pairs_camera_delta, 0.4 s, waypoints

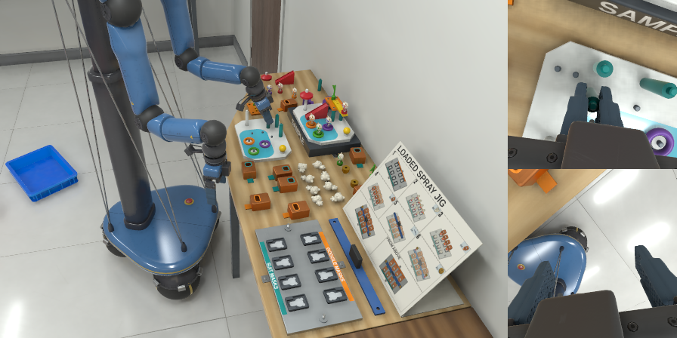R -118 67 1456, -1 77 64, -23 62 -75, 94. L 59 -201 1852, 33 64 69, 33 61 -72, 15. Base. Camera 1894, 1 -76 -64

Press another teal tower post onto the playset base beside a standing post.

R: position x=+0 y=+0 z=+0 | L: position x=+0 y=+0 z=+0 rotation rx=+0.0 ry=+0.0 rz=+0.1 grip=+11 | base forward=+0 left=+0 turn_left=+0.0
